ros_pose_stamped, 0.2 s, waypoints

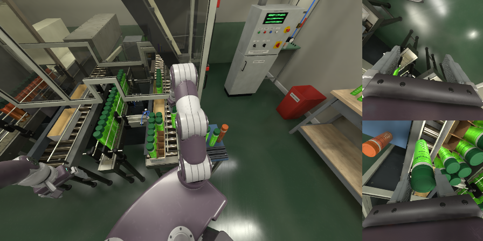R 462 -448 399, 17 -3 -99, 13 99 -1, 51. L 412 213 441, 0 0 -100, 0 100 0, 94. Base. Head -45 52. Camera -3 -55 1040, 43 -43 -79, -71 -71 0
right_pose: {position: {x: 0.4616, y: -0.4478, z: 0.3993}, orientation: {x: 0.065, y: 0.994, z: -0.009, w: 0.085}}
right_gripper: {position: 0.0507}
left_pose: {position: {x: 0.4120, y: 0.2130, z: 0.4412}, orientation: {x: 0.000, y: -1.000, z: -0.001, w: 0.002}}
left_gripper: {position: 0.0940}
base: {forward: 0.0000, left: 0.0000, turn_left: 0.000}
head: {pan: -0.785, tilt: 0.907}

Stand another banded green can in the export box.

right_pose: {position: {x: 0.4721, y: -0.3594, z: 0.3993}, orientation: {x: -0.036, y: 0.996, z: 0.004, w: 0.084}}
right_gripper: {position: 0.0405}
left_pose: {position: {x: 0.4114, y: 0.2127, z: 0.4415}, orientation: {x: 0.000, y: -1.000, z: 0.000, w: 0.001}}
